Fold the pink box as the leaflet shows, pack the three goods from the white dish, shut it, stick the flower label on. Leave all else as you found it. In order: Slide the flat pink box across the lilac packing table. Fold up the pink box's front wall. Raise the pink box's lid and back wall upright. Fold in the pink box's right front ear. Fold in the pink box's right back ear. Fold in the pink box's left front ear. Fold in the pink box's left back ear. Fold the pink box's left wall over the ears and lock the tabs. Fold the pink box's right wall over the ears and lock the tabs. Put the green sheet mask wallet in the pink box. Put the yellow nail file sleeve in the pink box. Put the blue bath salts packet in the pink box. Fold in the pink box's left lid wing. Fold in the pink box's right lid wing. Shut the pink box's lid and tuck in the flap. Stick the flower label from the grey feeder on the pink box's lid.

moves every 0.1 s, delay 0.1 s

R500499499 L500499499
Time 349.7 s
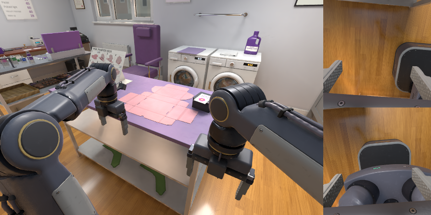C532 R531592304500600500586500449110e561538232 L451600369500600500586500449110e443543291 E530532

E490508
E464527
E432552
R501500498 E407572
E401576
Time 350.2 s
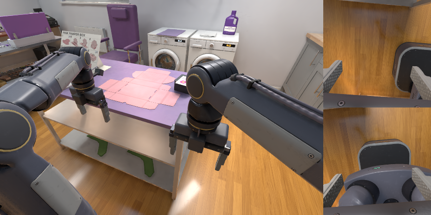C540 R517589310500600500593500465110e559535244 L427597360500600500593500464110e433540282 E520539

E415565
E446541
hold
hold
hold
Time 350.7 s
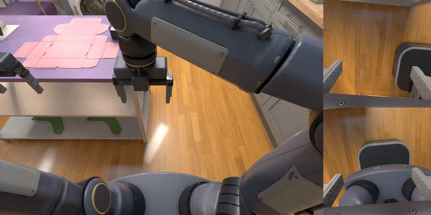C555 R487583315500600500600500499110e550530267 L385592331500600500600500499110e418534260 E500555

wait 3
R501499499
R501496499e500497500 L501496499e500497499
R501491499e500492500 L501490499e500492499
R501486499e500486500 L501485499e500486499
R501481499e500482500 L502481499e500481500
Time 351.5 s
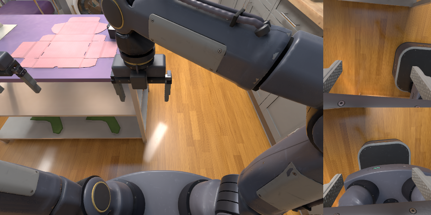C555 R487583315500600500600500499110e550529268 L385591330500600500600500499110e418534259 E500555

R501477499e500479500 L501477499e501479500
R501473499e499479500 L501472499e500479500
R501476499e500480500 L501475499e500480500
R501479499e500480500 L501479498e500480500
R501480499e500480500 L501479499e500479500
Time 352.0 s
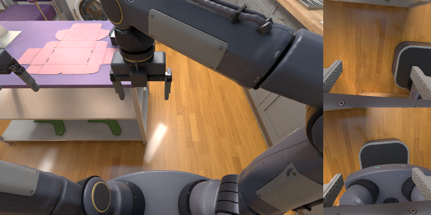C555 R487581315500600500600500499110e549530268 L385590330500600500600500499110e418534259 E500555

R501479498e500479500 L501478499e500479500
R501478498e500479500 L501477499e500479500
R501479499e500479500 L501479499e500479500
R501479499e500479500 L501479499e500479500
R501479499e500479500 L501478499e500479500
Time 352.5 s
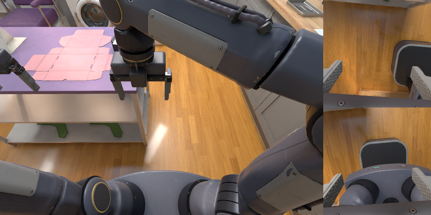C555 R487581315500600500600500499110e549529268 L385590330500600500600500499110e418534259 E500555

R501478499e500479500 L501478499e500479500
R501478499e500478500 L501478499e500478500
R501480499e500479500 L501479499e500479500
R501478499e500479500 L501478499e500479500
R501479499e500480500 L501478498e500479499
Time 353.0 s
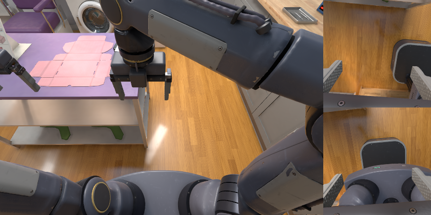C555 R487582315500600500600500499110e549529268 L385590330500600500600500499110e418534259 E500555

R501478498e500479500 L501478498e500479499
R501479498e500479500 L501478499e500479500
R501480499e501479500 L501479499e500479500
R501484499e501479500 L501483499e500479500
R501488499e501483499 L501488499e500482499
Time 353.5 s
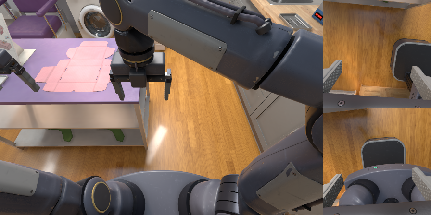C555 R487582315500600500600500499110e549530268 L385590330500600500600500499110e418534259 E500555

R501494499 L502494499e500491500
hold
hold
hold
hold
B500501500
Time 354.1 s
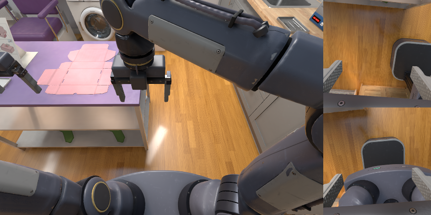C555 R487584315500600500600500499110e549530268 L385592330500600500600500499110e418534259 E500555

B502505500
B505511500
R500499499 B509519500
B512526500
B515533500
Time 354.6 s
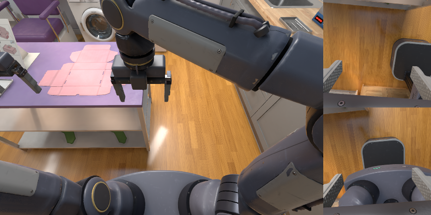C555 R487583315500600500600500499110e550530267 L385592330500600500600500499110e419534259 E500555

B517540501
B519545501
B522550500
B525555500
B526558501
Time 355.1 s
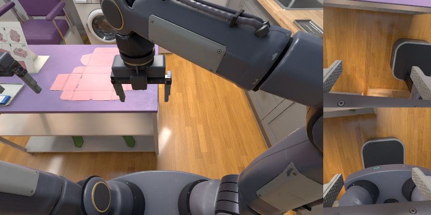C555 R487583315500600500600500499110e552529267 L385592330500600500600500499110e420534258 E500555

B527561501
B528564500
B529564500
B529565501
B529565501
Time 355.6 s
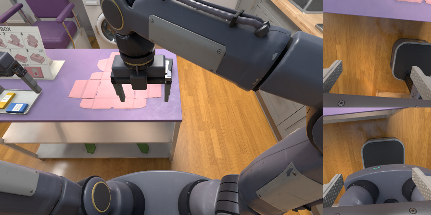C555 R487583315500600500600500499110e553529266 L385592330500600500600500499110e421534258 E500555

B528564500
B527561500
B526559501
B525557501
B523551500
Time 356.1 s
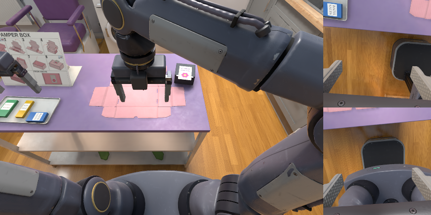C555 R487583314500600500600500499110e553529266 L385592330500600500600500499110e421534258 E500555

B520545500
B518540500
B515534500
B513528501
B509521501
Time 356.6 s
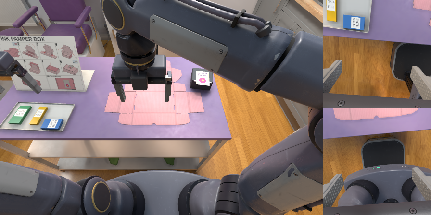C555 R487583314500600500600500499110e552529267 L386592330500600500600500499110e420534258 E500555

B506514500
B503507500
hold
hold
hold
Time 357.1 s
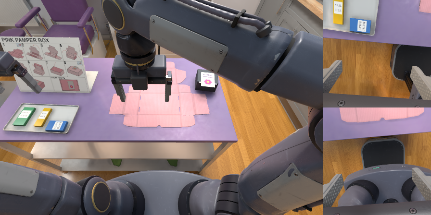C555 R487583314500600500600500499110e550529268 L385592330500600500600500499110e418534259 E500555

hold
hold
hold
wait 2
R502501500
R503503504501500499500
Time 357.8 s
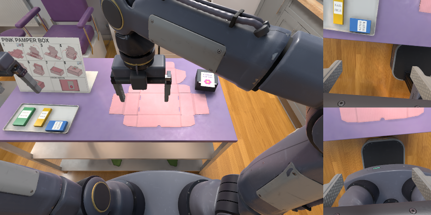C555 R487583315500600500600500499110e550529268 L385592330500600500600500499110e418534259 E500555

R504506509501500498500
R505510513501500497500e497502511
R507513517502500496500e499503515
R510516521502500495500e499504517
R512519524502500495500e498505520
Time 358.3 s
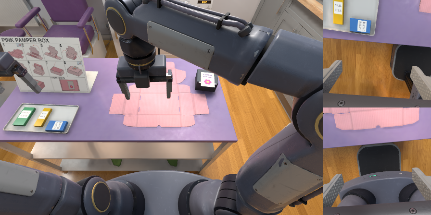C555 R489589322506600502600494499110e548530272 L385592330500600500600500499110e418534259 E500555

R513522527503500495500e499507522
R515525530503499494500e501509526
R518527533502499494500e503511529
R520529534502498495500e506512530
R521530534502497496500e510514530
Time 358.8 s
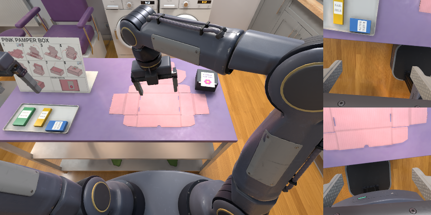C555 R497602338516599506599484500110e549535285 L385592330500600500600500499110e418534259 E500555

R522531534502497497500e514517532
R523531534502498499500e518520532
R525532534502497500500e522523530
R526531532503497501500e525524528
R527530531503498502500e529526527
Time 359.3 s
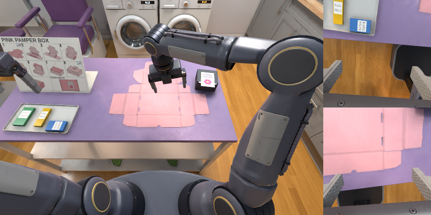C555 R509620357519598510598480505110e557544302 L385592330500600500600500499110e418534259 E500555

R527528530504498503500e532528524
R527526528504498504500e533529519
R528523526505499505500e534529514
R528519525505500505500e534528510
R528516523506501505500e534528507
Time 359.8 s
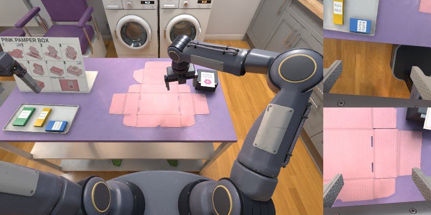C555 R524634373512598517599487506110e574559313 L385592330500600500600500499110e418534259 E500555

R527513521506501505500e533528504
R527511519506501505500e531526500
R526508517506502505500e527522497
R524506514506503504500e524520496
R522504512506503504500e521518496
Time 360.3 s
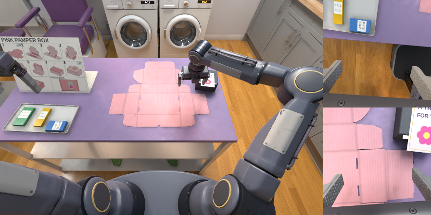C555 R538640384504596528600496503110e591573314 L385592330500600500600500499110e418534259 E500555

R518503509504502503500e517515496
R515502506503501502500e512511497
R511501504503501501500e509508497
R506500502
hold
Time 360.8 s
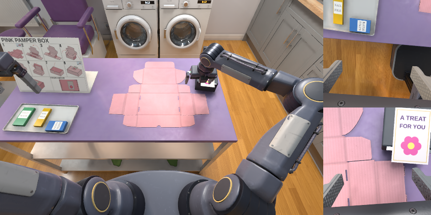C555 R546642388500594534600500499110e600581312 L385592330500600500600500499110e418534259 E500555

hold
hold
hold
hold
R501498498
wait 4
L501501500
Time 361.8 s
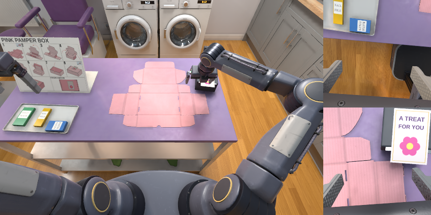C555 R547642388501594534600500499110e600581311 L385592330500600500600500499110e418534259 E500555

L502504504498500502500
L504509508496501503500
L506514512495502504500
L509520517494502506500e493506521
L511524520494502507500e490508525
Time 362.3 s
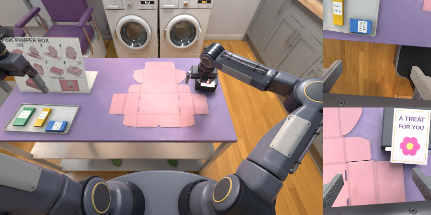C555 R547642388501594534600500499110e600581311 L387597335495600494600505497110e417535263 E500555

L513528523494503508500e490510529
L516531526495504508500e489513532
L519534529496504508500e487517535
L523538531498505508500e486521537
L526539532500506507500e485524536
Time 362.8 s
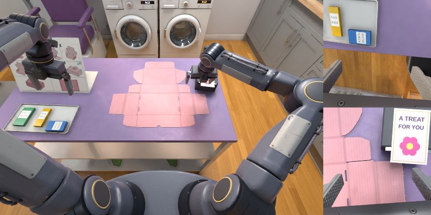C555 R547642388501594534600500499110e600581311 L396614349479597485598519490110e411541279 E500555

L531539533503506505500e484528535
L534537533506505503500e483531533
L538535533509505500500e483535531
L541532532511504497500e483537528
L542527530512502495500e483539526
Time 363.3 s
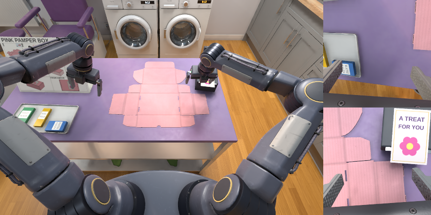C555 R547642388501594534600500499110e600580311 L414634367473596496595526483110e403556297 E500555

L541521528513500493500e484540523
L538514526514499491500e486539518
L536509523514498490500e487538515
L531503521513497490500e489534511
L526500518512496490500e491531509
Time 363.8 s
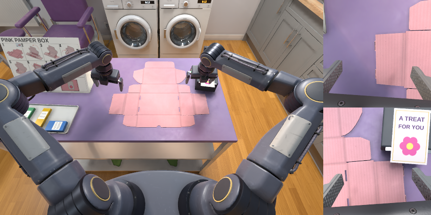C555 R547642388501594534600500499110e600581311 L435643382487597519598515490110e395577308 E500555

L520498514510495491500e493527507
L515496512508496492500e495522505
L511496509506497493500e497517504
L506497505504498495500e497512502
L503498502e499507502
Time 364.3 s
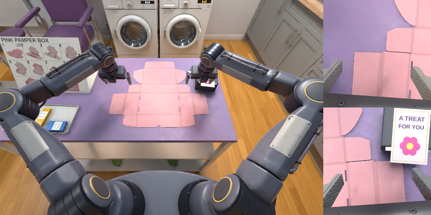C555 R547642388501594534600500499110e600581311 L444642389500594533600501498110e391590311 E500555

L501499500501499499500
hold
hold
L500499499
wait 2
L500498498
hold
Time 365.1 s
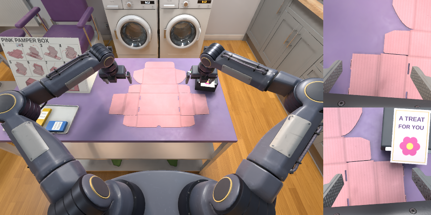C555 R547642388501594534600500499110e600581311 L444642389501594534600500499110e391592312 E500555

hold
hold
B500504500
B502515500
B504530500
R496499499500500500500 L496501500500500500500 B505540500
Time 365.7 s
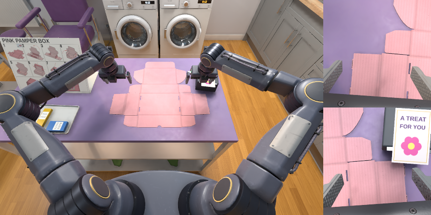C555 R546642388500594534600500499110e599581311 L444641389500594534600500499110e389591312 E500555

R497499499 B505542501
L500499498 B504533501
B502516500
hold
hold
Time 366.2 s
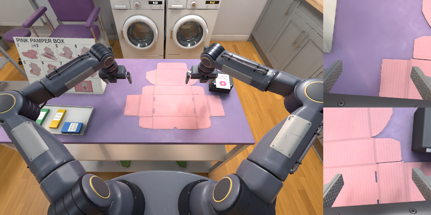C555 R547642388501594534600500499110e602581311 L445642389501594534600499499110e393591311 E500555

hold
hold
hold
hold
hold
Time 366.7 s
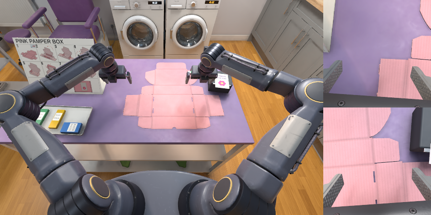C555 R547642388500594534600500499110e600581311 L444642389500594534600500499110e391591311 E500555

R508506499500500500460 L507506499500500500460
R515514498500500500460 L514514500500500500460
R518518498500500500460 L518518500500500500460
R517516499500500500460 L518516500
R518517498500500500460 L517516500501500500460
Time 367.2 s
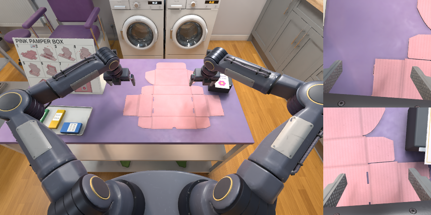C555 R552647388500594534600500499091e603582309 L449647389500594534600500499106e393593314 E500555

R518517498500500500460e511512495 L517517500500500500460e509512511
R518517498501500500460 L517517500500500500460e509514511
R517516499501500500460 L517517500500500500460
R517516499500500500466 L516516500500500500460
R515516500 L515515501501500500466
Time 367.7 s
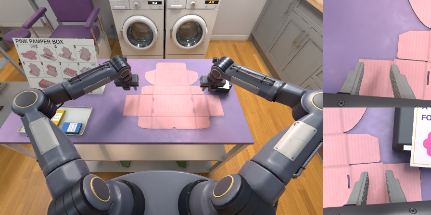C555 R561656387500594534600500499019e608587306 L458657390500594534600500499034e398599320 E500555

R511514503 L510514504
R507511506 L505511507
R503510508 L502510509
R500509510 L501509510
R499508511 L500508511
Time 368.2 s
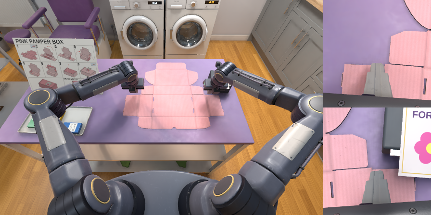C555 R567664390500594534600500499000e610592307 L463664393500594535600500500000e402602323 E500555

R499508511 L500509510e506511505
R500508510 L499509510e506512505
R500508509 L499508510
R500505506 L499505506
L500501501
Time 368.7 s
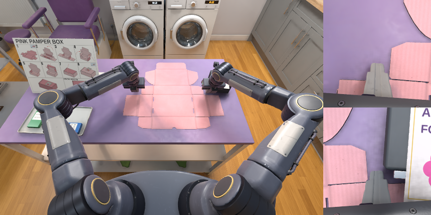C555 R567669396500594534600500499000e607596311 L463669399500594534600500499000e405607326 E500555

hold
hold
hold
R499501499e500505501 L500501499
R499502499e500505501 L500502499
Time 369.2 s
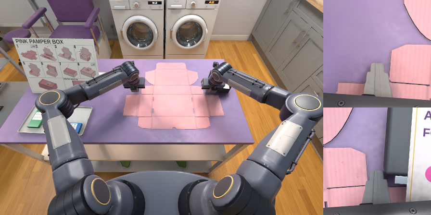C555 R567670397500594534600500499000e607597311 L463670399500594535600500499000e406607326 E500555

R500503499e500505501 L500503499
R500502499 L499502499
R500502499 L499503499
R500502499 L500502499
R500502499 L500502500
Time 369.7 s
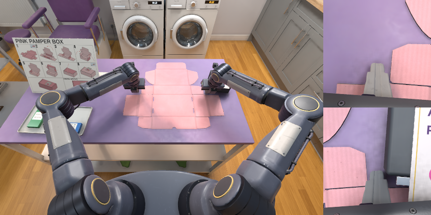C555 R567671397500594534600500499000e607598312 L463672399500594535600500499000e406608326 E500555

R500503499 L500502500
R500499499 L500499499
hold
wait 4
R499499499
R499500500 L501500497
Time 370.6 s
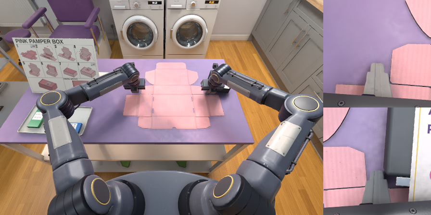C555 R567672397500594534600500499000e607598312 L463672399500594535600500499000e406608326 E500555

R498500500 L505500494499501499500
R497501499 L506501493
R495501497 L506501493
R494502496 L506501494
R493501496 L506501495
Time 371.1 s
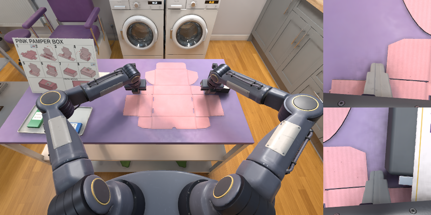C555 R566672396501594534600499499000e606598312 L465672397501594534600500499000e406608326 E500555

R492501493 L502501493
R490501488 L497501489
R487501482 L490501483
R484501477 L486501477
R482501474 L483500474
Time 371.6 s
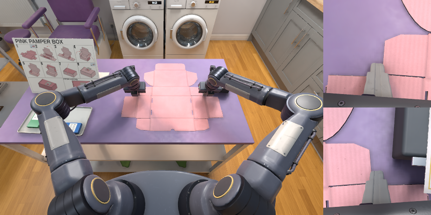C555 R562672391501594535600499499000e607596311 L464672392501594534600499498000e403607324 E500555

R481501472 L482501472
R480501471 L482501472
R480501470 L482501471
R481501471 L482501472
R481501473 L483500473499499501500
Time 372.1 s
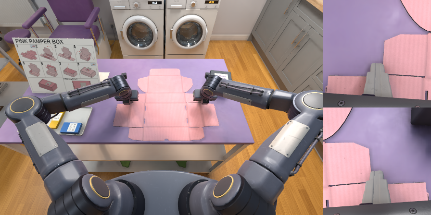C555 R553672378501594535600499499000e607591309 L455672378501594535600499498000e391602315 E500555

R484500476 L485500477
R487501480 L488500482
R492501488 L493500488499500500500
R496501493
R498501497
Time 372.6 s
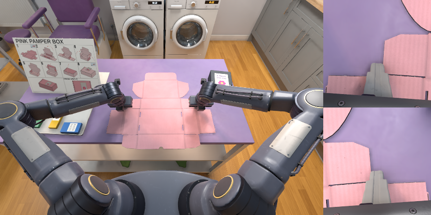C555 R547672369501594535600500499000e607587308 L449672369501594534600500499000e385599308 E500555

hold
hold
R500496500 L499495501
R503488501500500500540 L496487502500500500540
R494482499500500500540e498494499 L500480495500502501540e498491496
R477484492500500500540 L508478480500506502540
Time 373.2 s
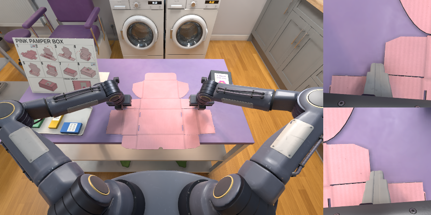C555 R547669369501594534600500499000e607586307 L448668370500594534600500499000e385597307 E500555

R464489485499500500540 L515482471501512504540
R461492481498500500540 L518488469501517507540
R461496480497500500540e478500518 L520494470500522508540e506490504
R461498478497499500532e477503519 L520497470500525509526e507493505
R462501478497499500500e476504519 L520497469500527510500e509492507
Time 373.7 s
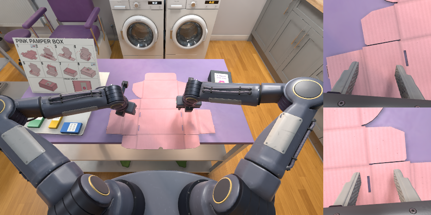C555 R528664361500595531600500499059e598583314 L457662355500594534595511469065e386589305 E500555

R469504481498500500500e478505516 L521497469500527510500e512491509
R477509486 L522498469501527510500e514492511
R486514491499500501500 L521498470501526510500e516492512
R493514495 L521498470500527510500e519493514
R498510498 L521498469500527511500e522492516
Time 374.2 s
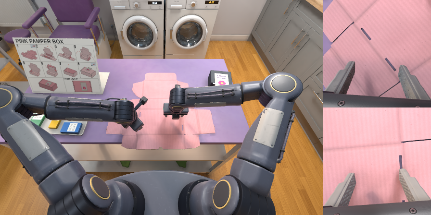C555 R515669354500596528600500500070e587586323 L468661338500593536564528428070e392584310 E500555

R500508500500500500500 L520498469501526510500e524492516
R500510501 L521498469500527510500e526493517
R500510501 L520500470500525510500e528496519
L518503473500523509500
L513509477500518506500
